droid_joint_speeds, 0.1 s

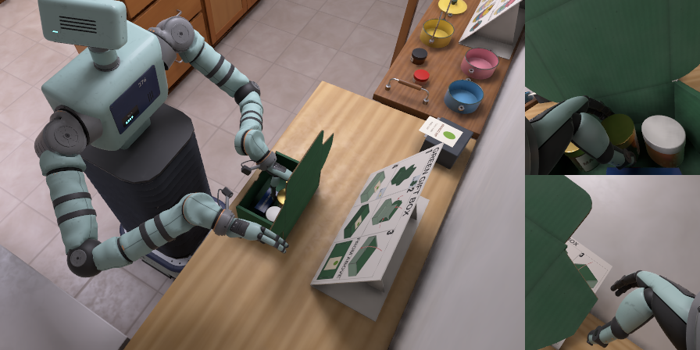R joints 57 51 -42 106 26 -66 93, 651 -161 194, 62 20 -76, 78 -8 62, 70, tips 12 -2 104, 18 81 105, 3 80 105. L joints 46 23 -40 102 30 -92 116, 577 40 48, 32 -40 -86, -90 -41 -14, 58, tips 12 -3 105, 17 -74 106, 3 -74 105. Torso joints 233. Base. Camera 877 -507 1130, -31 45 -84, 85 52 -4

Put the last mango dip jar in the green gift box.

[0.00, 0.00, 0.00, 0.00, 0.00, 0.00, 0.00, 0.14, 0.000, 0.000, 0.000, 0.000, 0.000, 0.000, 0.000, 0.000, 0.000, 0.00, 0.00, 0.00, 0.00, 0.00, 0.00, 0.00, 0.22, 0.000, 0.000, 0.000, 0.000, 0.000, 0.000, 0.000, 0.000, 0.000, 0.000, 0.000, 0.000, 0.00]
